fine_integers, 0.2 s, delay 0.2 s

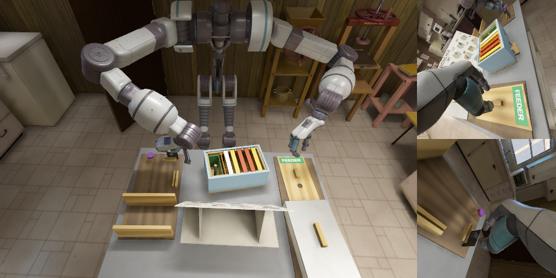R 519 -256 111, -51 2 -86, -8 -100 2, 14, tips 28 36 154, 30 81 154, 6 60 143. L 567 364 151, 22 14 -97, -47 88 2, 31, tips 21 -32 153, 30 -84 155, 6 -84 154. Base. Camera 1238 -70 954, -68 0 -73, 1 100 0
51873,-25580,11053,-30244,1377,8342,1424,2835,3561,15354,2983,8069,15447,650,5982,14325,56726,36363,15082,-7038,28021,1192,3138,2137,-3193,15324,2969,-8357,15470,599,-8384,15421,0,0,0

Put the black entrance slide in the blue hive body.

51874,-25579,11056,-30243,1377,8343,720,2857,3573,15352,2986,8064,15449,707,4529,13050,56726,36368,15081,-7036,28018,1198,3101,2182,-3239,15280,2964,-8341,15484,600,-8404,15428,0,-4,0
